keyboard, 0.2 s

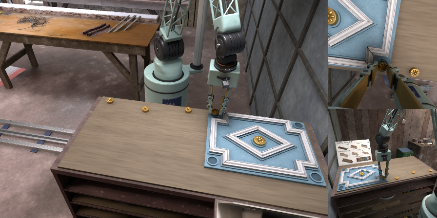R 254 720 877, 1 100 8, -98 0 19, 32. Base. Camera 786, 1 64 77, 100 -1 0

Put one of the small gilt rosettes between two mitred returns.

> f5 x10
